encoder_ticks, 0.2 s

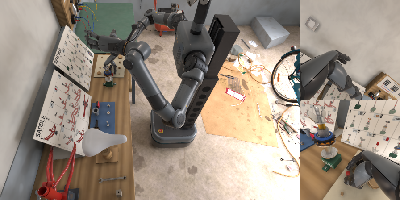R joints 52 63 -72 108 66 -35 59, 572 -94 826, -23 45 -86, 96 22 -15, 11, tips 17 27 123, 25 66 125, 6 44 75, -13 40 67. L joints 32 59 15 115 -105 57 -96, 548 169 1321, 39 -91 -16, -92 -38 -9, 96, tips 17 13 122, 29 -106 123, 6 -107 125, -18 -107 121. Torso joints 619. Base. Camera 404 876 1754, -9 -60 -79, -100 6 7
2634,2770,1233,3278,2797,1651,2723,11,17,27,123,25,66,125,6,44,75,-13,40,67,2408,2714,2216,3352,857,2692,956,96,17,13,122,29,-106,123,6,-107,125,-18,-107,121,619,0,0,2048

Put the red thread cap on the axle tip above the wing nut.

2634,2770,1234,3279,2796,1651,2724,5,17,32,123,25,62,125,6,44,75,-13,40,67,2408,2714,2216,3352,858,2692,956,96,17,13,122,29,-106,124,6,-107,125,-18,-107,121,619,0,0,2048
